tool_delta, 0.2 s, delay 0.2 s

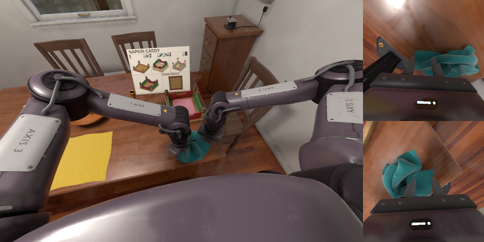R 137 610 279, 0 100 0, 88 0 -47, 40. L -9 610 220, 0 100 0, 56 0 83, 40. Base. Head -12 56. Camera 666, 0 83 56, 100 0 0

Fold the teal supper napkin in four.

R500501530500500499500 L499502530500500501500 B500500500
